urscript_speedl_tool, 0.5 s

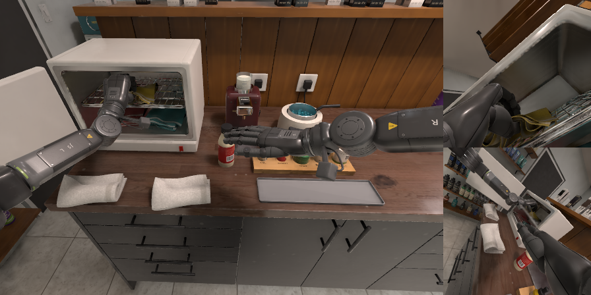R 89 372 374, -30 94 17, -81 -34 47, 30, tips 56 104 74, 27 143 97, 4 153 102, -18 144 97, -40 123 85. L -295 297 681, 2 34 94, 0 94 -34, 0, tips 9 -25 126, 20 -36 104, 5 -38 102, -10 -43 56, -22 -42 51. Base. Head 0 39. Camera 1446, 0 64 77, 100 0 0

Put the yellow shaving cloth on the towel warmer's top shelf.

speedl(in_tool([0.000, 0.000, 0.000, 0.00, 0.00, 0.00]), a=5) # right
rq_move(176) # right
set_thumb([0.000, 0.000, 0.000]) # right
set_index([0.000, 0.000, 0.000]) # right
set_middle([0.000, 0.000, 0.000]) # right
set_ring([0.000, 0.000, 0.000]) # right
set_little([0.000, 0.000, 0.000]) # right
speedl(in_tool([0.000, -0.008, 0.022, -0.02, 0.00, 0.00]), a=5) # left
rq_move(255) # left
set_thumb([0.000, 0.000, 0.000]) # left
set_index([0.000, 0.000, 0.000]) # left
set_middle([0.000, 0.000, 0.000]) # left
set_ring([0.000, 0.000, 0.000]) # left
set_little([0.000, 0.000, 0.000]) # left
set_base([0.000, 0.000, 0.000])
set_head([0.00, 0.00])
